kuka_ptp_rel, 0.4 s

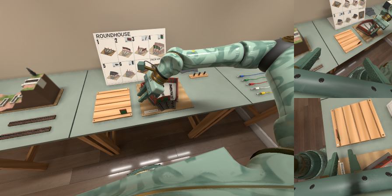R joints 100 46 -101 118 -95 54 -35, 428 -63 114, 4 59 -80, 100 -6 0, 26. L joints 69 123 -44 132 -53 62 -54, 337 348 324, 54 -54 -64, -71 -70 -1, 110. Torso joints 326. Base. Camera 143 -19 475, 59 -16 -79, -25 -97 0

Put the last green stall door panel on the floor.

R: PTP_REL {A1 -2.47, A2 -13.33, A3 -0.31, A4 -4.18, A5 -8.61, A6 -2.41, A7 13.64}
L: PTP_REL {A1 -0.07, A2 -0.03, A3 0.12, A4 0.05, A5 -0.04, A6 -0.05, A7 0.14}
